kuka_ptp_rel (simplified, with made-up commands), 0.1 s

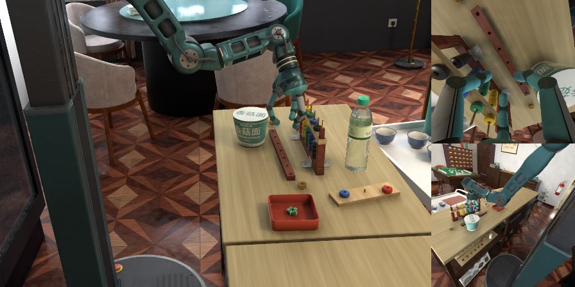R joints -10 23 79 -38 -89 -111, 529 10 915, -2 0 -100, -45 89 0, 48, tips 0 -33 153, 27 15 153, -29 17 152. Torso joints 793. Base. Camera 222 -1224 1492, 6 89 -46, 100 -9 -4

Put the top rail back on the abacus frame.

PTP_REL {A1 -0.05, A2 -0.53, A3 -2.92, A4 -0.36, A5 2.79, A6 2.35}
GRIP(47.5)
